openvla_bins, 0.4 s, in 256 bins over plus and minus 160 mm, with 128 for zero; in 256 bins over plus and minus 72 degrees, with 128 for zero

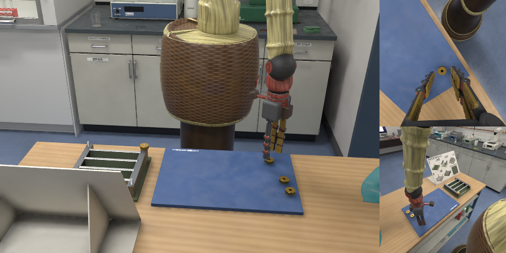R 258 72 1305, -1 88 48, 62 -37 69, 46. Base. Camera 749, 0 -88 -48

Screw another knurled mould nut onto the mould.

127 131 130 128 128 128 89 128 128 128
